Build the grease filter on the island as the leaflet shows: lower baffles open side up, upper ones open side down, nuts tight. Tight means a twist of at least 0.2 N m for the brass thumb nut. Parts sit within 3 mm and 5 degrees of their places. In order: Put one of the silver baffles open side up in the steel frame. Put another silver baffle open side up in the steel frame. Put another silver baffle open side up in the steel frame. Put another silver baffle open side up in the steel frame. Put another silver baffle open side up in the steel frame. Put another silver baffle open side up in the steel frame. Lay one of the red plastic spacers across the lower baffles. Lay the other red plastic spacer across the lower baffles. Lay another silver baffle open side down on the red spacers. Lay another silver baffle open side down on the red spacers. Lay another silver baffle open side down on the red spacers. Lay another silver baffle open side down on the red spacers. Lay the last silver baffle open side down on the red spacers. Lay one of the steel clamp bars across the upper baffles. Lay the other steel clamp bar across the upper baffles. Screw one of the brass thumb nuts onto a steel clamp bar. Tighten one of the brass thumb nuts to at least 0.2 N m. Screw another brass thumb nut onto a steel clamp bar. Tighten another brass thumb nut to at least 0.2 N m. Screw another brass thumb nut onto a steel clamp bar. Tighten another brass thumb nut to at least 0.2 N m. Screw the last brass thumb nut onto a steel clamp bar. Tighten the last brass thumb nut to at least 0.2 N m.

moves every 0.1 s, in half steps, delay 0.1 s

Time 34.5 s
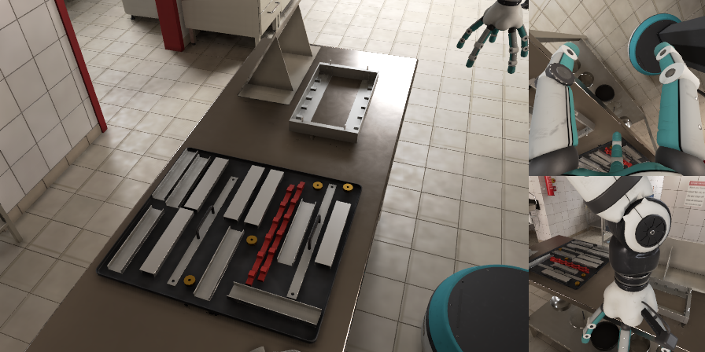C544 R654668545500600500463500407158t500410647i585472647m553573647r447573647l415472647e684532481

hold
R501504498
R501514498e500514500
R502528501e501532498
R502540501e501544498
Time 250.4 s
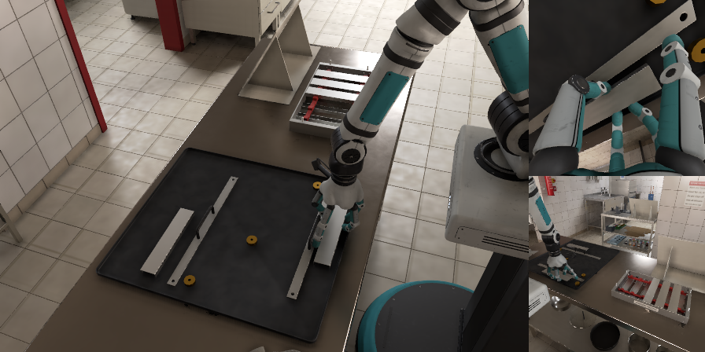C544 R536723444498600502594503465040t500472645i594470644m515523645r484523646l408470644e584570441

R504448502m498492497r503491496l503501501
R503438506499502502500
R503436515497506501500
R507448531498512499500
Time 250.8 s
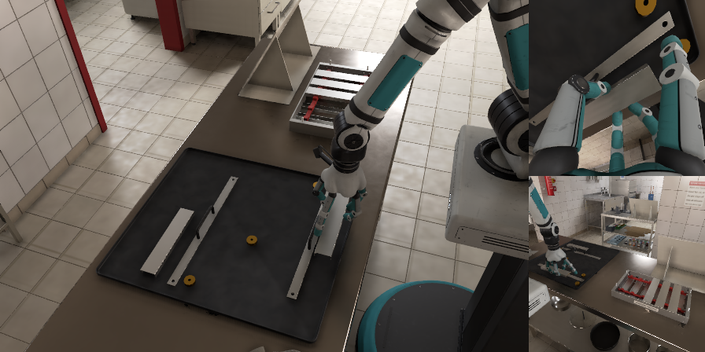C544 R536711445497600501593503463040t500472645i594470644m515523645r484523645l411471645e596565442

R509462548500518500500
R513480566500524500500i500500499m499492497r502490496
R516492581500530500500
R518498591500534500500
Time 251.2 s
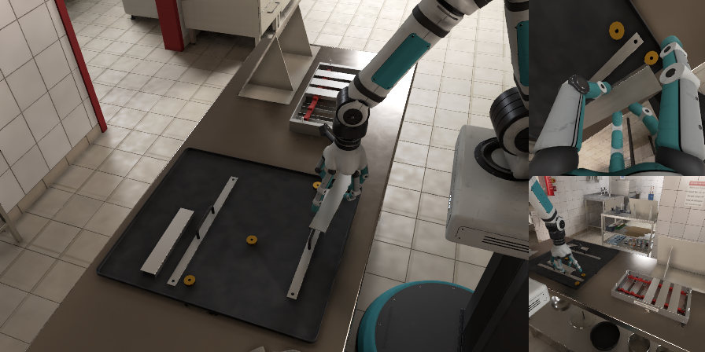C544 R538706458497600501585503447040t500471646i593470644m516522645r484523645l411471645e601563445

R518498595500536500500i497501501
R518498595500536500500
R518498595499536502500
R519498598499538502500
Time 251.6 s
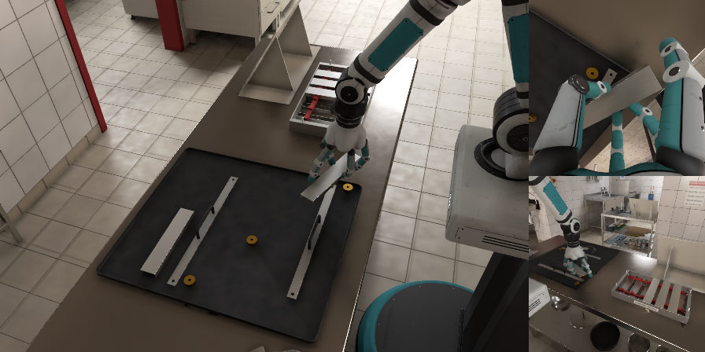C544 R541706476497600500570502429040t500471646i591471644m516522645r484523645l411471645e601563450

R519498598502538501500i498500501r501490497
R517498597502536501500
R518500595502536501500
R518500595500536500500
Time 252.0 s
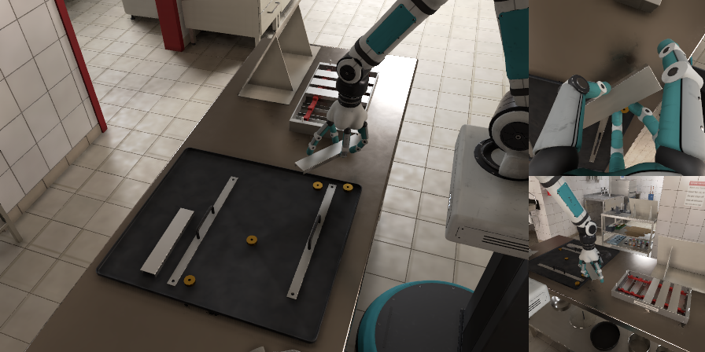C544 R545706499496600501545503411040t500471646i589471645m516522645r484522646l411471645e600565460

R518498595500536500500
R518498595502538501500
R521498594502536501500
R521498594502536501500m500492498r500489496
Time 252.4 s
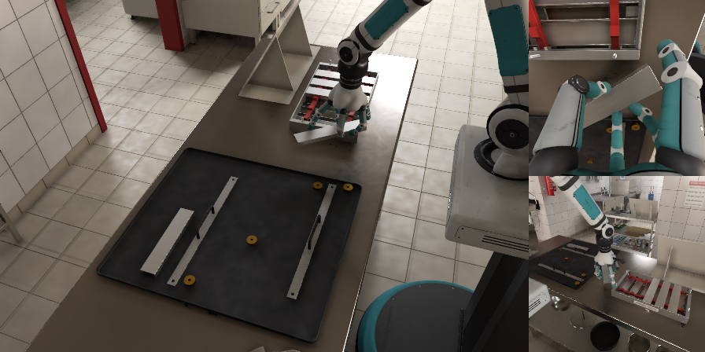C544 R549706520496600501519502402040t500471646i589471645m516522645r484522646l411471645e599568469

R518498595501536503500
R516498594501536503500
R519498593502536501500
R518500591502536501500
